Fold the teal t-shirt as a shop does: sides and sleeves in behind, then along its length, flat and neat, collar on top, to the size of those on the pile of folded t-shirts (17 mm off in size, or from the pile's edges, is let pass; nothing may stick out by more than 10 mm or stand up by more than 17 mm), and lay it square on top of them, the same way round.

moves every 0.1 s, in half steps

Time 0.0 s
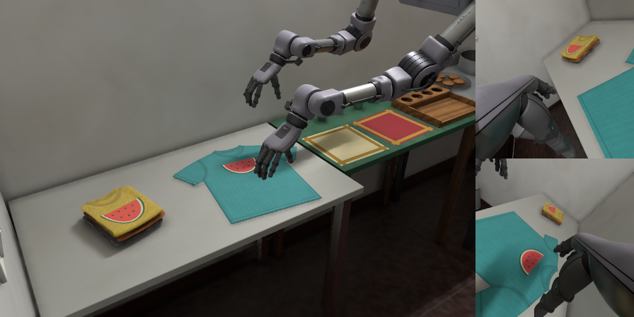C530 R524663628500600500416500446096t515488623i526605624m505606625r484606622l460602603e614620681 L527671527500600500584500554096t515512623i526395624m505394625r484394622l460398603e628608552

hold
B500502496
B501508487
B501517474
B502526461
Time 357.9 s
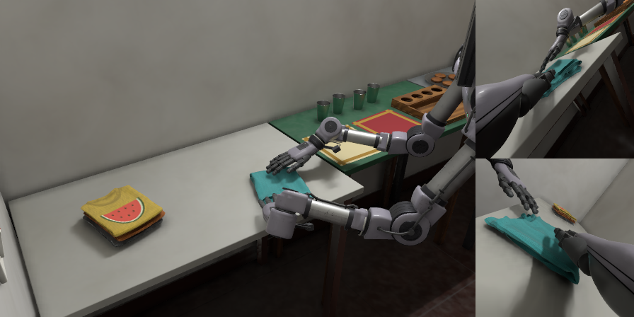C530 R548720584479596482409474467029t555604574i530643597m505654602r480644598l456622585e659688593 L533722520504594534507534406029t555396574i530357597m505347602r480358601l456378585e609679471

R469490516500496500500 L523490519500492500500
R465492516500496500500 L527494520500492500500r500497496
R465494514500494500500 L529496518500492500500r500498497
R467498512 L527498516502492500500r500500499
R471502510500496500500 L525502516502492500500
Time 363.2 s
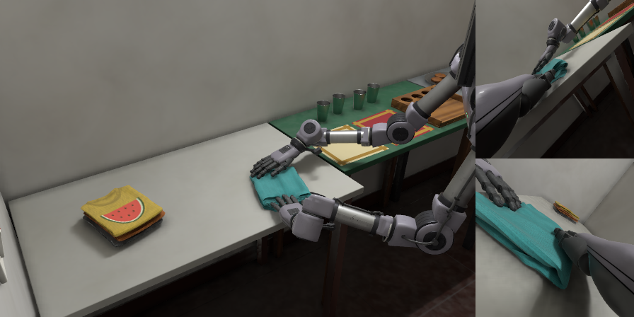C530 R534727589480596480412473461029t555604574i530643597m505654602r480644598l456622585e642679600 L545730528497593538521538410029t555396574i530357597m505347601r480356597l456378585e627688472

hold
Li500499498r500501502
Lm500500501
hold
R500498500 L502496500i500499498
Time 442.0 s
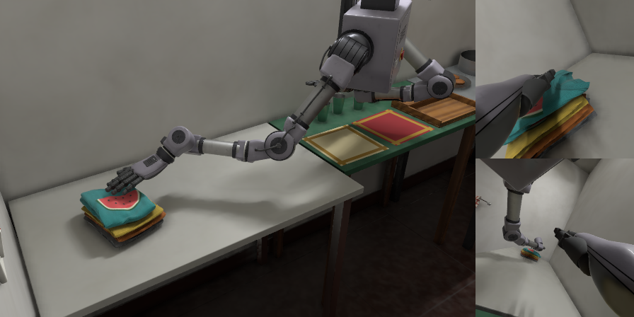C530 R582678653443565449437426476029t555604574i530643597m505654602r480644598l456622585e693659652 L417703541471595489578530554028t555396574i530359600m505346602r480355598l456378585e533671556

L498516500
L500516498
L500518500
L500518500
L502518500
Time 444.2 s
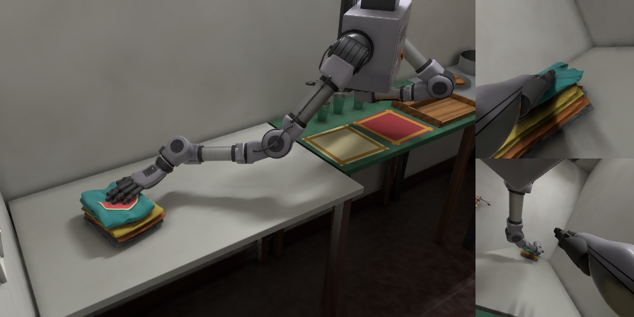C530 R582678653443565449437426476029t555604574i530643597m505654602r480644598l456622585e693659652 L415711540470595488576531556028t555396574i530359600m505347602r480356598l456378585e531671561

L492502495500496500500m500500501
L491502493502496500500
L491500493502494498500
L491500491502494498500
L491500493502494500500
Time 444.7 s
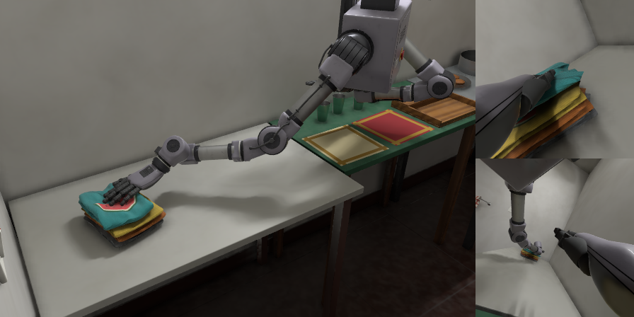C530 R582678653443565449437426476029t555604574i530643597m505654602r480644598l456622585e693659652 L413711538471595486574531560029t555396574i530359600m505347602r480356598l456378585e527669563

L491502493r500500501
L491502493500496498500r500499500
L491500493502494498500m500501500
L491500493502494500500r500501500
L489500493502496500500
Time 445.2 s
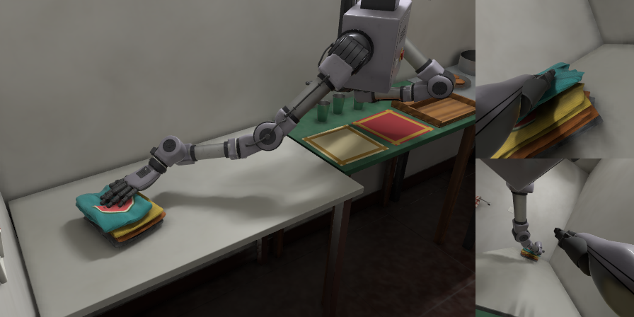C530 R582678653443565449437426476029t555604574i530643597m505654602r480644598l456622585e693659652 L411711537471595485571532563028t555396574i530359599m505347602r480355598l456378585e524666565

L492502495500496500500
L492502495500494500500
L494502494
L494500494502496498500i500497496m500500501
L494500494502496498500
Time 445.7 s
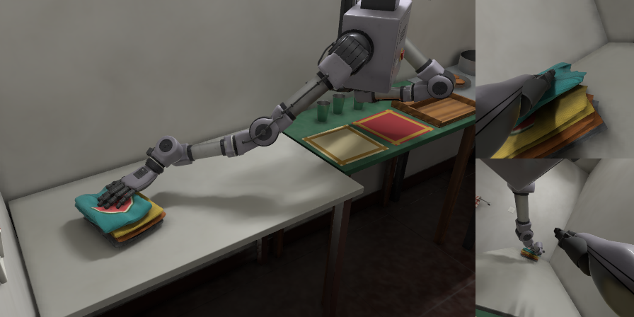C530 R582678653443565449437426476029t555604574i530643597m505654602r480644598l456622585e693659652 L409711535472595484569532565029t555396574i530358599m505346601r480355597l456378585e520663568

L492502495i500497495
L494502496502498500500i500497495
L496502496i500497494
L498500498502498500500i500497495r500500501l500500501
Li500497494
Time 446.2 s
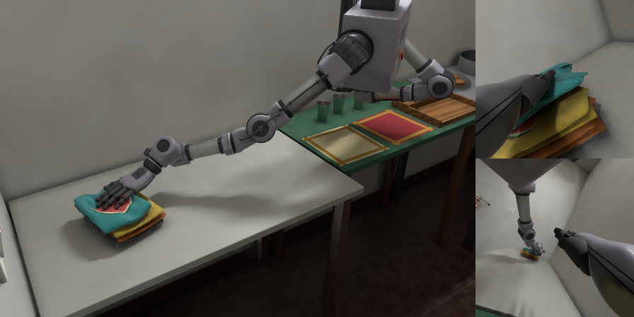C530 R582678653443565449437426476029t555604574i530643597m505654602r480644598l456622585e693659652 L408711534472595484567531567029t555396574i530357597m505346602r480355597l456377585e518660569

Li501496493
Li500498497
Lr500501501
Li500499499
Li500499498r500501501l500500499
Lr500501501l500500499
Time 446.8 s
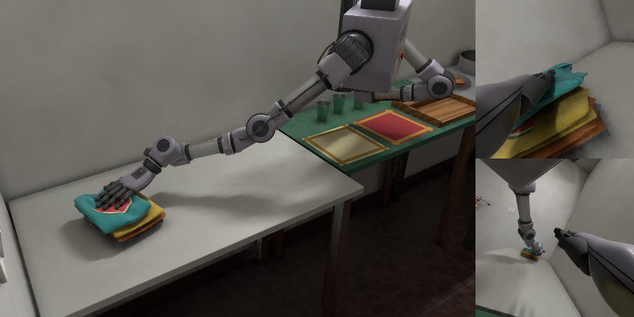C530 R582678653443565449437426476029t555604574i530643597m505654602r480644598l456622585e693659652 L408711534472595484567531567030t555396574i530356596m505346602r480355598l456378586e518660569

Ll500500499
Li500501501l500501499
Ll500501499
Ll499498495
Lm500501500l499496492
hold
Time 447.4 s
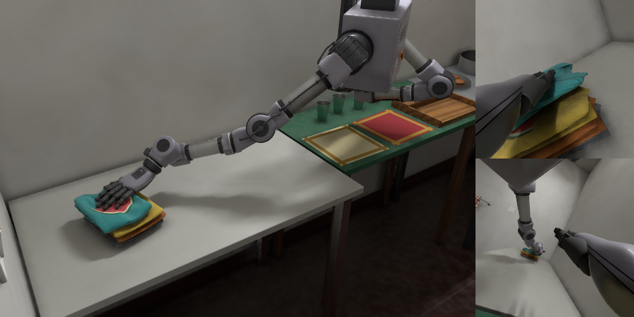C530 R582678653443565449437426476029t555604574i530643597m505654602r480644598l456622585e693659652 L408711534472595484567531567029t555396574i530357596m505347602r480355598l456378583e518660569

Ll500498497
Ll500498499
Lm500501501l500501504
hold
L502496500
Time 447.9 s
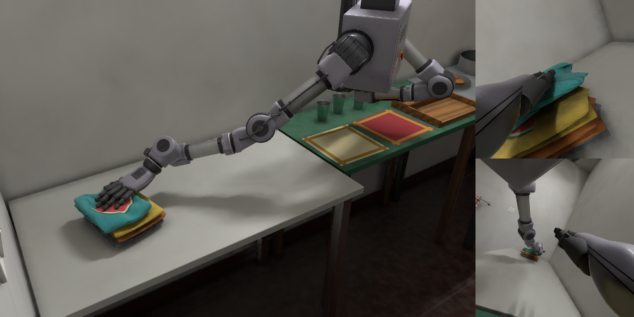C530 R582678653443565449437426476029t555604574i530643597m505654602r480644598l456622585e693659652 L408711534472595484567531567029t555396574i530357596m505347601r480355598l455377584e518660569

L502484500r500501500
L502474502m500500501
L502466502
L502464500500502498500r500499500
L502466498498504496500
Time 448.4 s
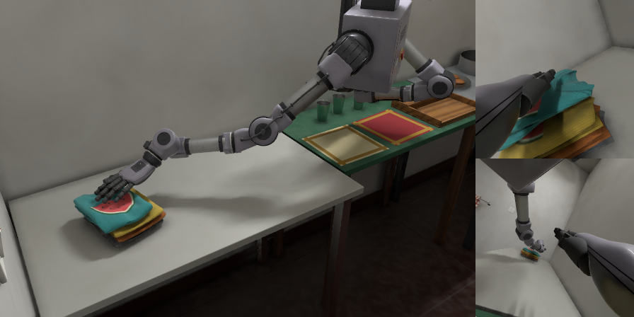C530 R582678653443565449437426476029t555604574i530643597m505654602r480644598l456622585e693659652 L409704535473595484568531566029t555396574i530357597m505347602r480355597l456377585e520662566

L502466496498508494500r500499500
L503470492499512492500
L507472484499512492500
L509472477499514490500r500500499
L510470475497514490500r500499499
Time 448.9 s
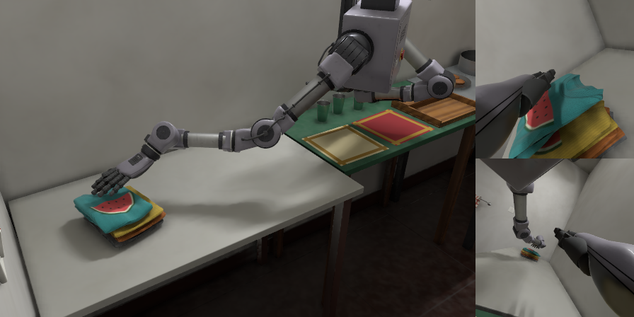C530 R582678653443565449437426476029t555604574i530643597m505654602r480644598l456622585e693659652 L410696531478597486577526558029t555396574i530357597m505347602r480355598l456378585e521661561

L512470473497514490500r500501500
L514474471499514490500r500501501
L514474471499516490500
L514472473497516490500
L512470475497516490500
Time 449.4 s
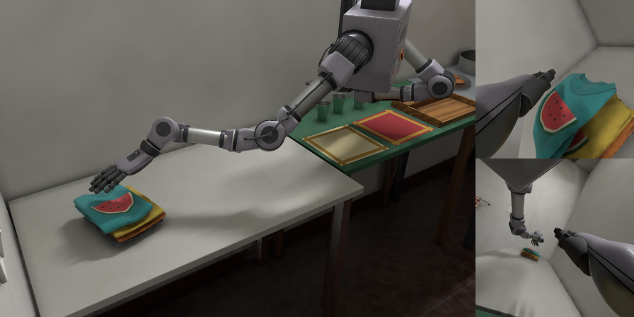C530 R582678653443565449437426476029t555604574i530643597m505654602r480644598l456622585e693659652 L414689524485598486586520546029t555396574i530357597m505347602r480356598l456378585e523659551

L511470479497516490500
L509468481495516490500
L509470483495518488500
L509472485495518488500
L509472485495516488500
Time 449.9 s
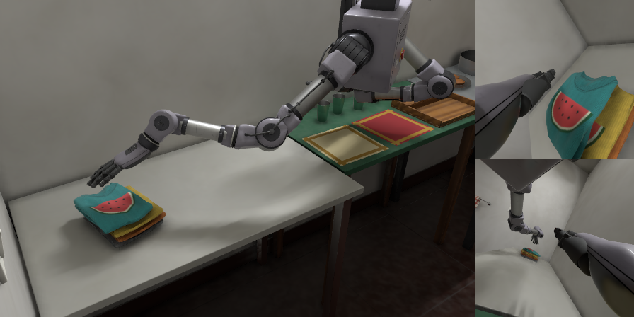C530 R582678653443565449437426476029t555604574i530643597m505654602r480644598l456622585e693659652 L417681519492598484594513532029t555396574i530357597m505347602r480356598l456378585e523654544

L509472485493516490500
L507472486493516490500
L507476488495514490500
L507478489497514490500
L505478492495512492500
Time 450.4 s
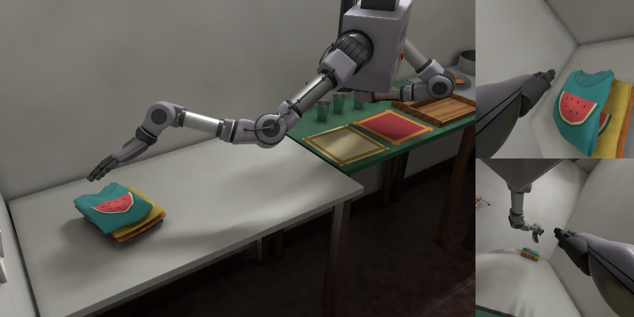C530 R582678653443565449437426476029t555604574i530643597m505654602r480644598l456622585e693659652 L419675516498598480598506518029t555396574i530357597m505347602r480356598l456378585e522649541

L505480492495512492500
L505484492497510492500
L504486494498508494500
hold
hold
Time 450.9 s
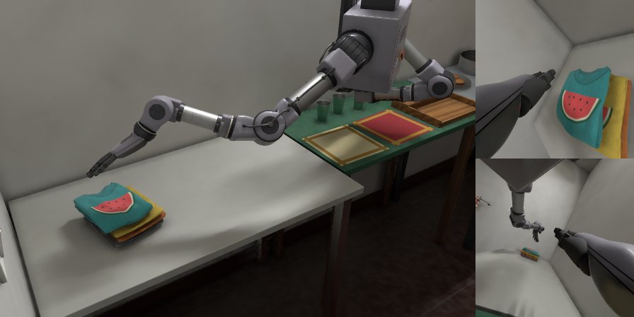C530 R582678653443565449437426476029t555604574i530643597m505654602r480644598l456622585e693659652 L420671514501597477599502511029t555396574i530357597m505347602r480356598l456378585e521646540

hold
L503506508502496504500
L507510514504492506500
L511516519507490508500
L511520521509490509500
